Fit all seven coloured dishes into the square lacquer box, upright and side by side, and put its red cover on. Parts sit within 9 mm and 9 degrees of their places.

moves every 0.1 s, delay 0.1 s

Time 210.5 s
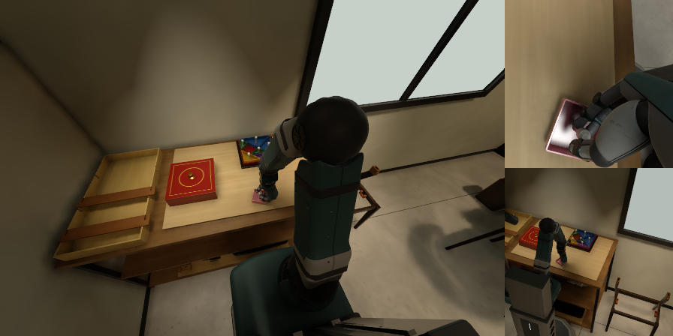C548 R507666359448580531569560459013t515530624i524557625m506558625e524535301

R500482500
R500474500t500502500
R500471501
R500469502
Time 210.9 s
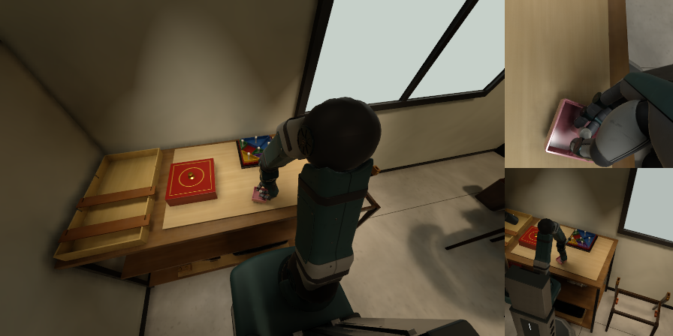C548 R507658358448580531568560459012t515532624i524557626m506559625e526532293

R500470504
R497473515500502500500
R494478530499505500500
R492488543499507500500
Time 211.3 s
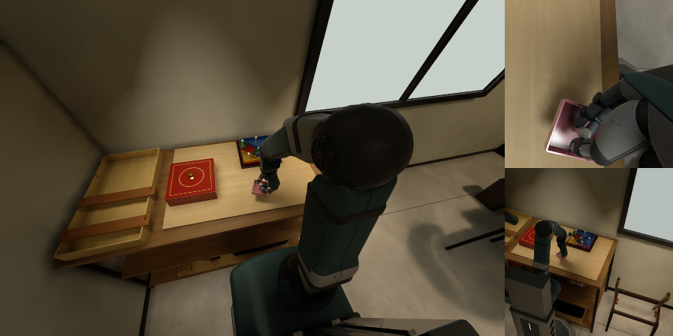C548 R506646363449580532568560457012t515531624i524558626m506559625e527531291

R491496551499508500500
R490499554499508500500
R490500555499508500500
R491500555499508500500
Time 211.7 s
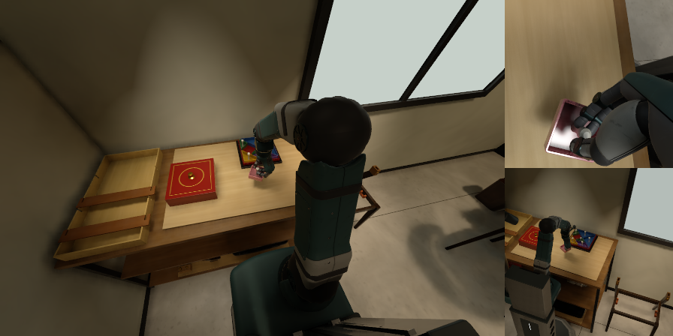C548 R502644384453581535563558449012t515532624i524558626m506559625e523538307

R491500555499509500500
R490500555499509500500t501501500
R490500555500508500500
R490499555500508500500
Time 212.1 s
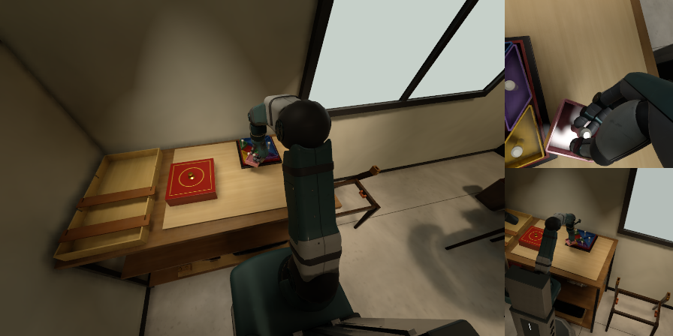C548 R498645407459583538557556440012t515531624i524558626m506559625e519550325

R490499554500508499500
R490499553500508499500
R491499551500507499500
R493504541500506500500
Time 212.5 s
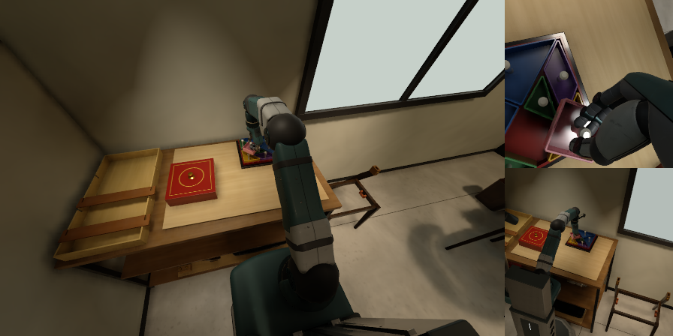C548 R495645429465584541550554433012t516532624i524558626m506559625e515571342

R495511528501504500500
R497516514
R499517505t500501500
R500512502
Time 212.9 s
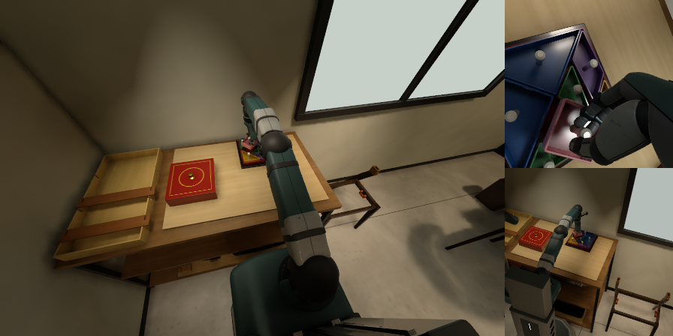C548 R493650439467584543547554430012t516532624i524558626m506559625e514585348

hold
R500500500
hold
hold
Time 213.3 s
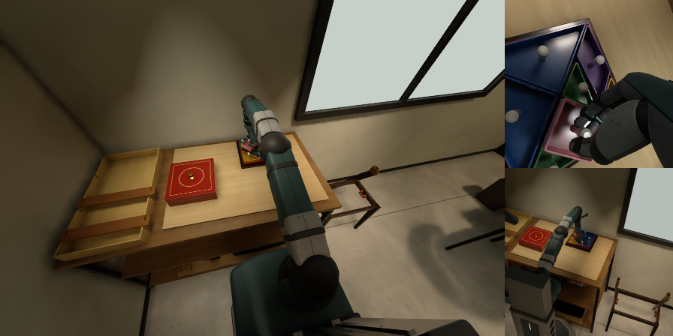C548 R493652439467584543547554431012t516532625i524558626m506559625e514585348

R500502501497499499500
R500504501494498499500
R500506501
R500506500
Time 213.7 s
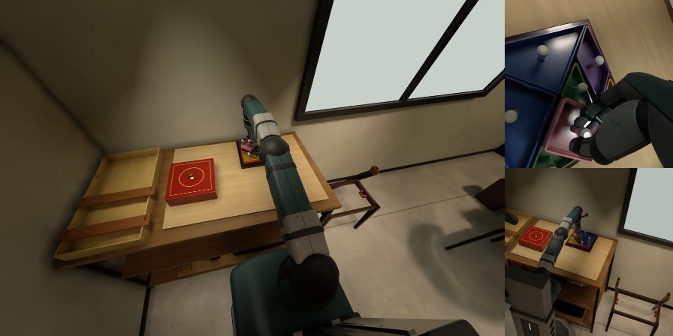C548 R493654439467586538549550429012t516532625i524558626m506559625e513594351

R500506499
R500509500500500500500
R500511500
R500511500
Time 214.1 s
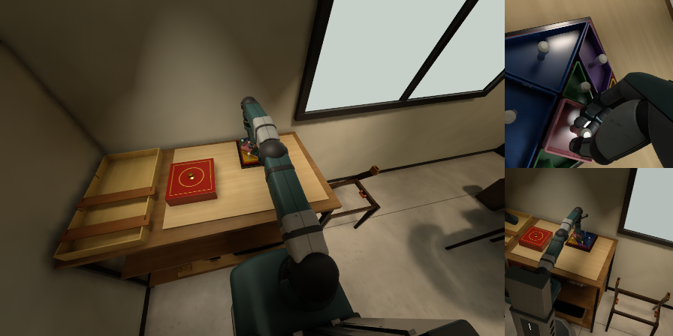C548 R493657439467586538549550429012t516532625i524558626m506559625e513595351

R500509499
R500508500t499501499
R500505500
R500504500
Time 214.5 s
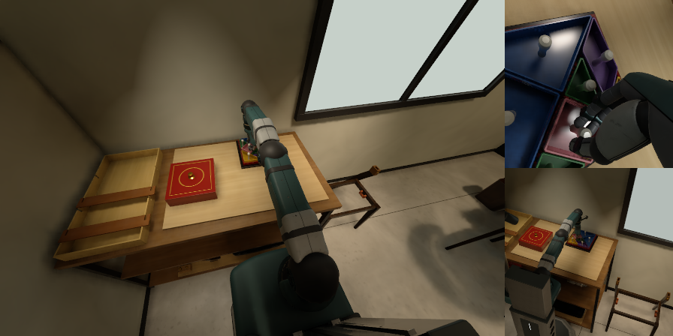C548 R493661439467586538549550429012t515532624i524558626m506559625e513596351

Rt500501500
hold
hold
hold
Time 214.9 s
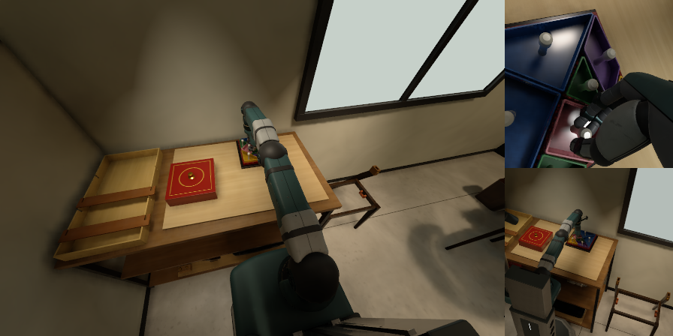C548 R493662439467586538549550429012t515532624i524557626m506559625e513596351

Rt500500499i500499500
Rt500498500i500502500m500502500
Rt500495500i500505500m500505500
hold
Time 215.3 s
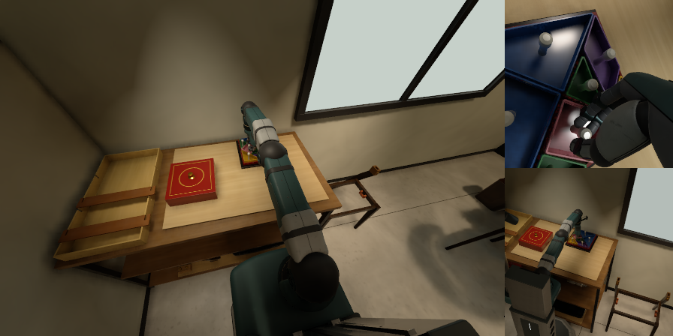C548 R493662439467586538549550429015t515530624i524559626m506561625e513596351

Rt500498500i500507500m500504500
hold
hold
R501499499m500501500
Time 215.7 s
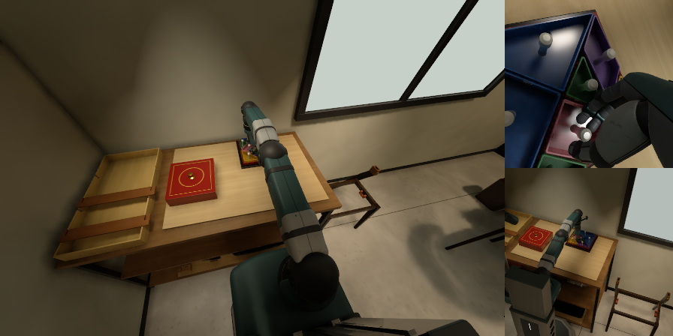C548 R493662439467586538549550429022t515528624i524566626m506565625e513596351

hold
R501493499
R501485499
R500477499
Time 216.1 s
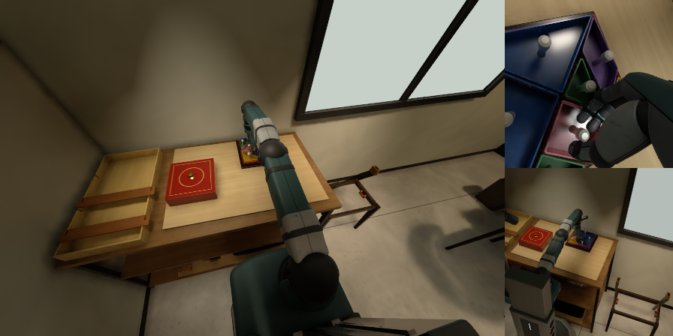C548 R493659439467586538549550429023t515528624i524566626m506566625e513593350

R500472500
R495471497501494501500
R489474491502485502500
R483481484503477503500
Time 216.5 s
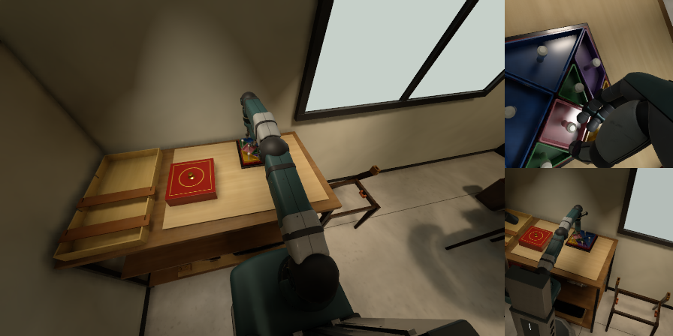C548 R491647437462585536555552434023t515528624i524566626m506566625e513585348

R479491481504472503500
R476498480505469503500
R475500480505467503500
R475500479505467502500
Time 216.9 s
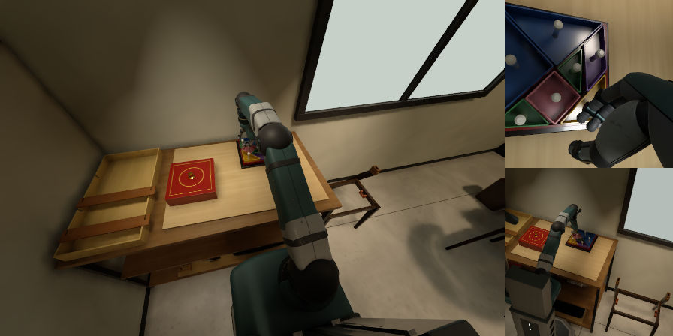C548 R480645429445581521574558467023t515528624i524566626m506566625e511570340

R475500480505467502500
R474500481505467501500
R474500481505467501500
R474500481505467501500
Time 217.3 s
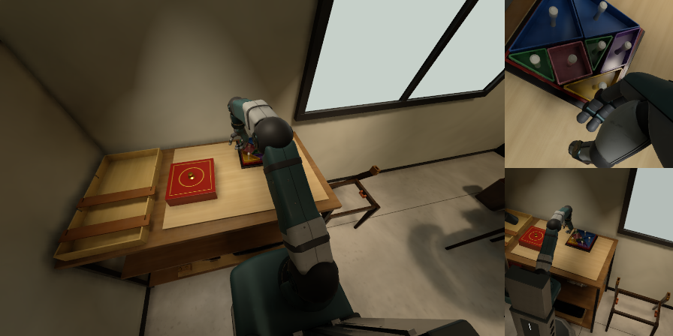C548 R469645420439579499579561508023t515528624i524566626m506566625e509562334

R473499481505467500500
R473499481506467500500
R473499481506467500500
R472499480506467499500
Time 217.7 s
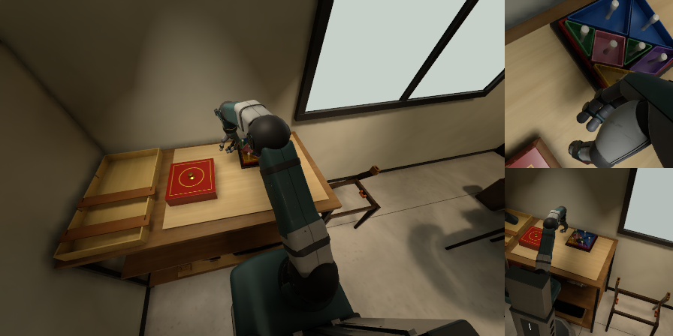C548 R458645411445580477565559549023t515528624i524566626m506566625e505558329

R472499481506468499500
R472500480506468499500
R472500480507467498500
R472499480507467498500
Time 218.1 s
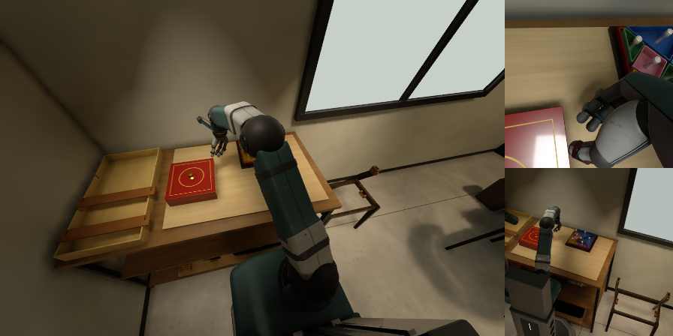C548 R447645402462584462535552578023t515528624i524566626m506566625e501556325

R471498480507468498500
R471499479507468498500
R471500479508468497500
R471499478508468497500
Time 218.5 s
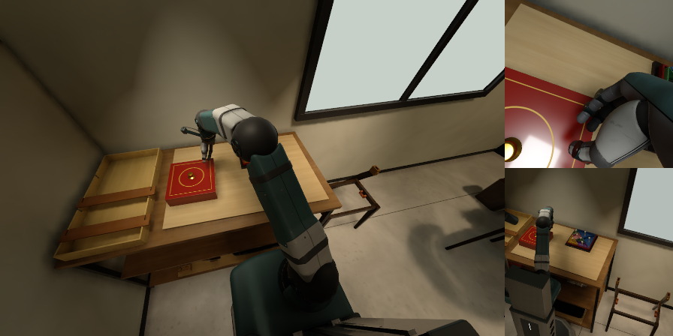C548 R437645393484589458497542591023t515528624i524566626m506566625e497555321

R472499478508468497500
R472499477509468497500
R472499477509469497500
R476501480508473498500
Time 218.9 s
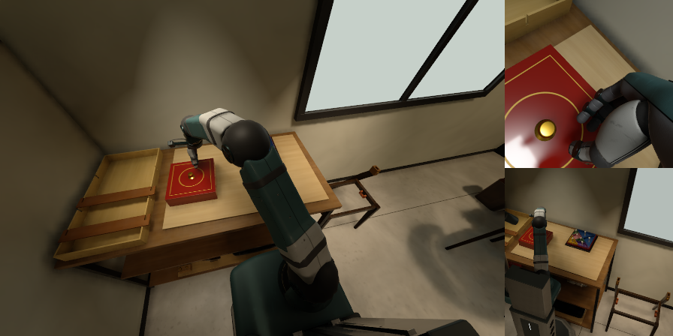C548 R426645385506594468457532584023t515528624i524566626m506566625e492554316

R483505485506480498500
R490506491503489499500
R495504496501496500500
hold
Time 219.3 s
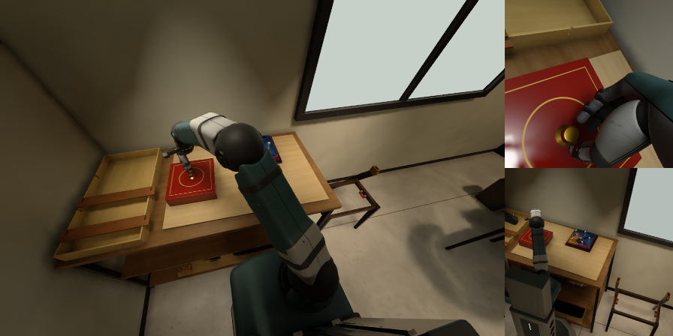C548 R421647381513596475442528576023t515528624i524566626m506566625e490554315

R500500499500500500500
hold
R500503500t500494500i500506499m500506500
R500508500
R500512500i500505500
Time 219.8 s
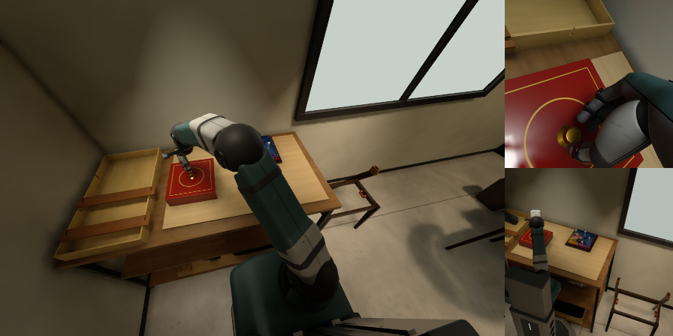C548 R421648381513596475442528576031t515524624i524570625m506570625e490555315

R500514500
R500514500
R500513500
R500510500
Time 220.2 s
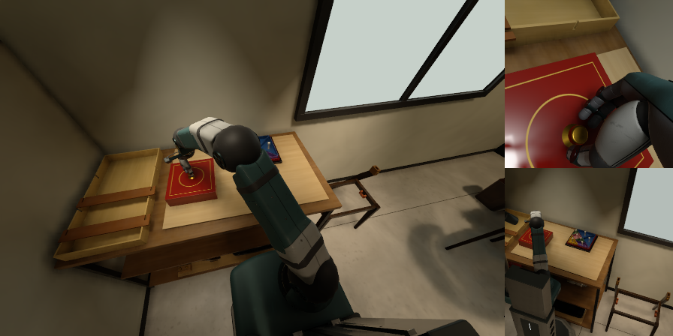C548 R421654381513596475442528576035t515522624i524572625m506572625e489557316

hold
hold
hold
Rt500504500i500495500m500495500
hold
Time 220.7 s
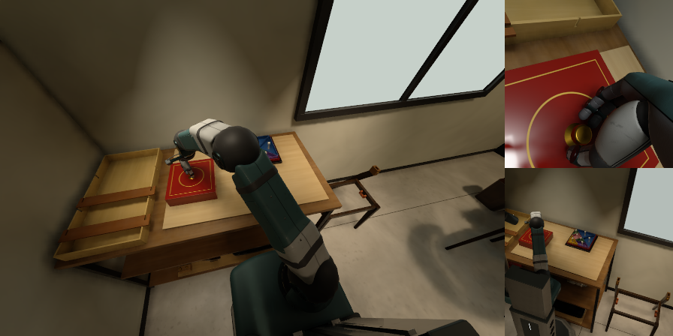C548 R421655381513596475442528576033t515523624i524571625m506571625e488557316

R501501500t500504500i500495500
Rt500504500i500494500m500495500
Ri500495500m500495500
Rt500503500i500494500m500495500
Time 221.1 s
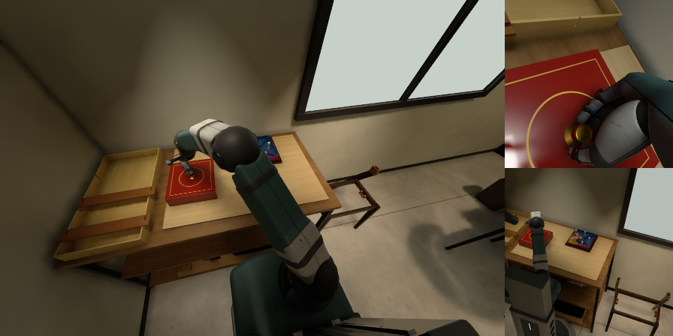C548 R421655381513596475442528576022t515527624i524564626m506564625e488557317

Rt500498500i500494500m500495500
Ri500499500m500495500
Rt500501500i499498499m501500500
Rt501509498i499496498m500498498
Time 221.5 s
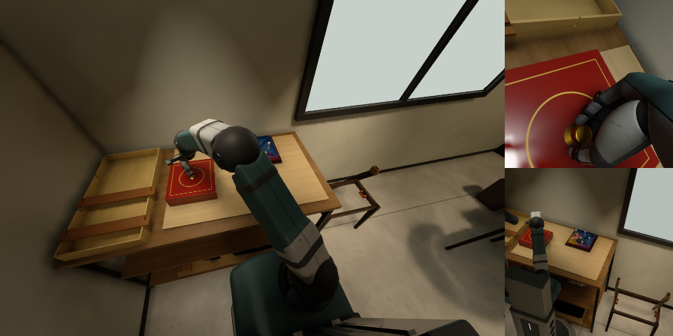C548 R421655381513596475442528576020t515526624i524561626m506561626e488557317

Rt502515497i499493498m500496497
Rt501513497
Rm500495498
hold
Ri498493498
R500500500
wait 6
R500491500
R500482500
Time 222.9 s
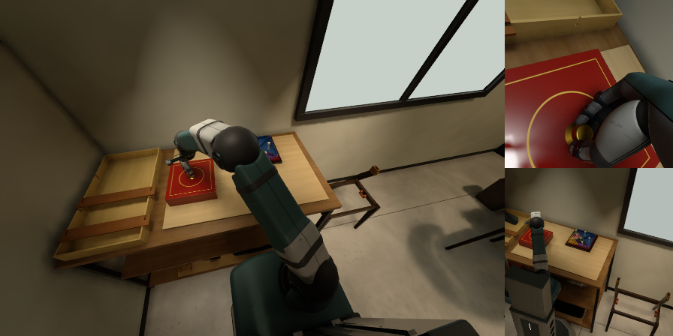C548 R421655381513596475442528576017t515529624i524561626m506560625e489557316

R500473500
R501469500t501513497i499492497m499494498
R500468500t502515496i499491497m499493498
R501468501t502516495m499493497
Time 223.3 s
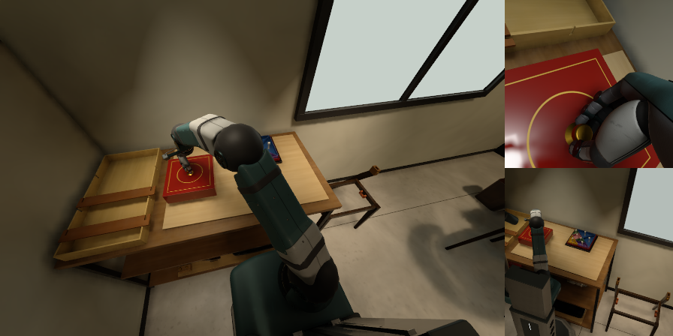C548 R421645381513596475442528576017t515529624i524560626m506560625e491553314

R503468502m500493497
R508468506
R520476515501500499500
R532486525501500498500
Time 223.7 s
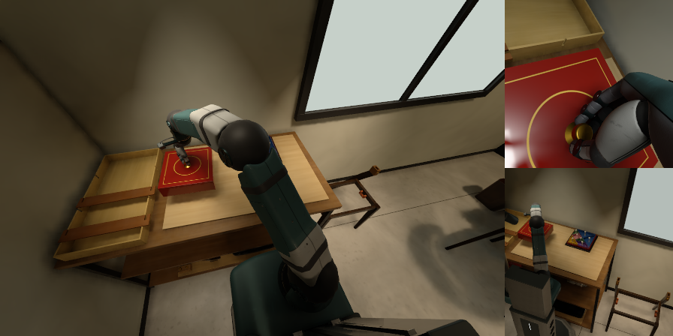C548 R424632382514596476442528576016t515529624i525560626m506560625e495550312

R541494532501501497500
R544498534501501497500
R545499534502500497500
R545499534502500497500
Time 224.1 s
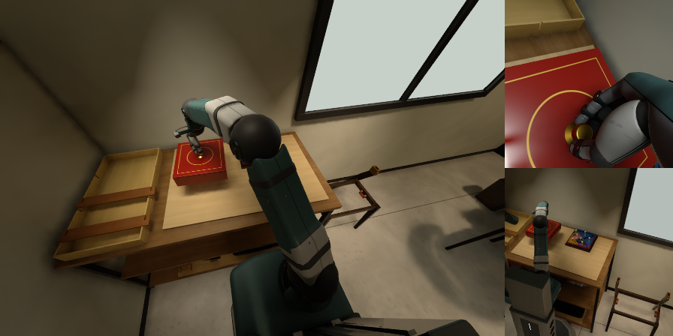C548 R440630395517596477444529578016t515530624i525560626m506560625e501550317

R545499535501500497500
R545499535501501497500
R545499534501500497500
R545499534501500497500
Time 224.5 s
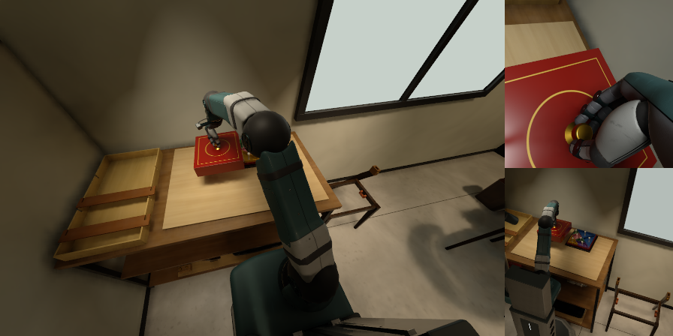C548 R459630409521595479446530579016t515530624i525560626m506560625e506553323

R545499534501500497500
R545500534501500497500
R545499534500499497500
R545499534500499497500
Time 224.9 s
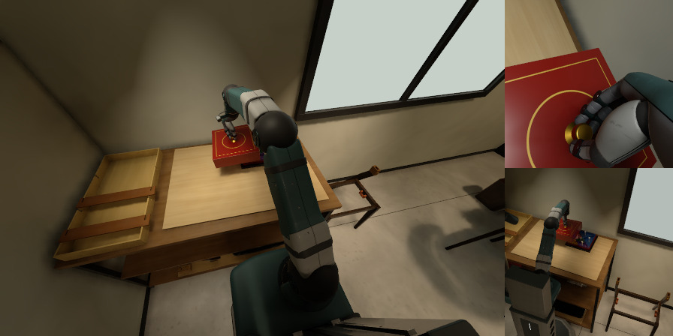C548 R477630423526594480447531579016t515530624i525560626m506560625e512559332

R545499534500499497500
R543500533501499497500
R536507527501499498500
R526514519500499498500
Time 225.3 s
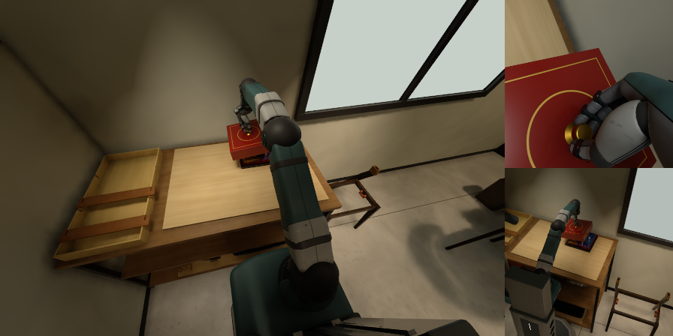C548 R495630437531593481448533578016t515530624i525560626m506560625e517570341

R514517510
R505516504
R501510500501500500500
hold
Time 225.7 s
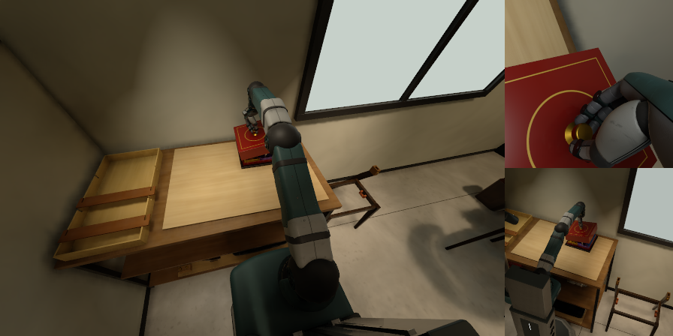C548 R500638441532593480448535578016t515530624i525560626m506560625e518574344

hold
hold
R500501499499500500500
R501504499
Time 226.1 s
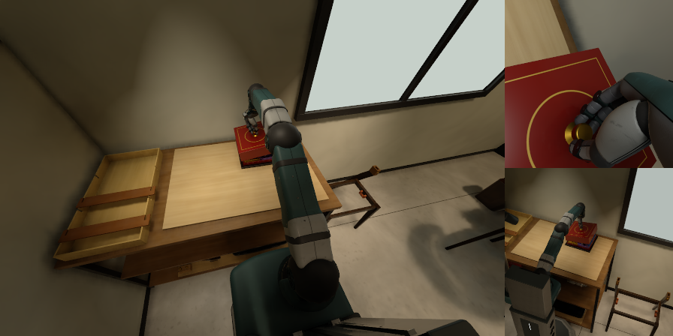C548 R500638441532593481448534578016t515530624i525560626m506560625e518573344

R501506500499499499500
R501506500
R500506500500500500500
R500507499
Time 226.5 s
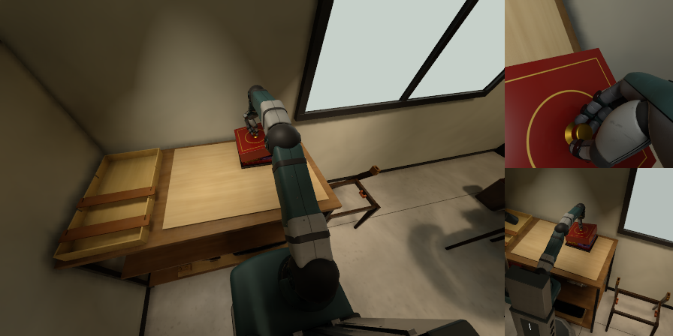C548 R500641441533592480447535577016t515530624i525560626m506560625e518575344

R500507499t501515496i498490497
R501507500
R501506500
R502506500
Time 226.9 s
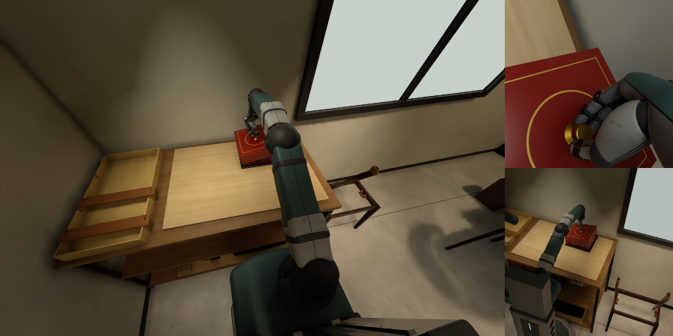C548 R501644441532592480447535577016t515529624i525560626m506560625e518575344

R502505500
R502505500
R503505500
R503506500500501500500
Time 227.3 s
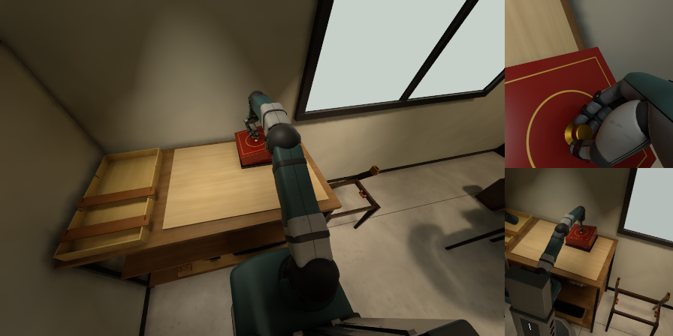C548 R501647441533592480447535577016t515529624i525560626m506560625e518575345

R504505501
R505505501500501500500
R505504501
R505505501
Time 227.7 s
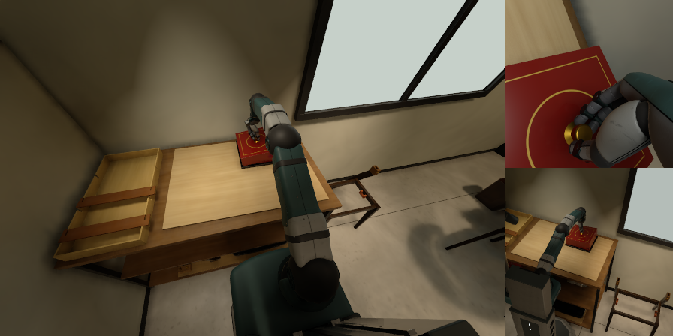C548 R503649441532592480448535578016t514529624i525560626m506560625e519576345

R505505501m500494498
R505505501500501500500
R505504501
R504504500t503518495i497492497
